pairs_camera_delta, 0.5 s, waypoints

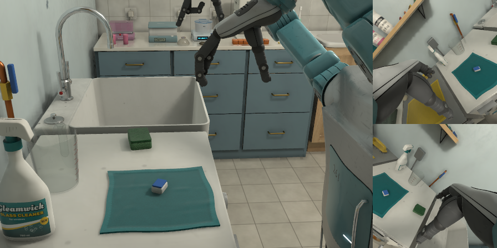R 37 -272 1056, 0 91 41, -100 2 -6, 72, tips 15 -12 123, 16 105 124, 6 44 74. L 83 -84 703, 0 91 41, 100 -2 6, 96, tips 15 12 123, 21 -106 124, 4 -101 125. Camera 567, 0 -91 -41

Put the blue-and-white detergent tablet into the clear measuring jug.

R: position x=+0 y=+0 z=+0 grip=-1 thumb thumb_x=+0 thumb_y=+0 thumb_z=+0 index index_x=+0 index_y=+0 index_z=+0 middle middle_x=+0 middle_y=+0 middle_z=+0 | L: position x=+0 y=+0 z=+0 grip=-24 index index_x=-5 index_y=+0 index_z=+0 middle middle_x=+2 middle_y=+58 middle_z=-47
